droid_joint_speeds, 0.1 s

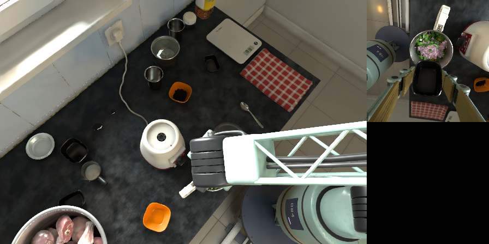R joints 9 12 121 -18 60 136, 495 -168 202, -24 -23 -94, 71 -70 -1, 72. Torso joints 20. Base. Camera 654 7 966, -5 -36 -93, -100 3 4

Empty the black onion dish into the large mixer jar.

[0.48, -0.22, 0.18, 0.75, -0.43, -0.86, 0.62, 0.000, 0.000, 0.000, 0.00]
